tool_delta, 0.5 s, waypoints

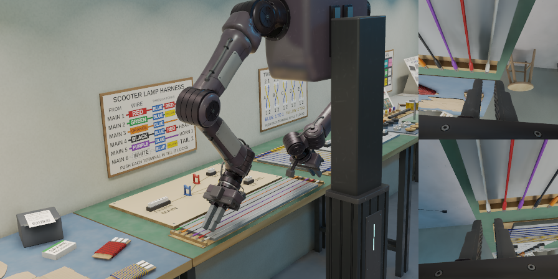R 371 609 1853, 48 71 52, -74 0 68, 15. L -32 609 1409, -47 71 -52, 74 0 -67, 15. Base. Camera 1442, -1 24 97, 100 5 0

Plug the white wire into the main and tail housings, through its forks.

R519501523500500499500 L520497522 B500500500
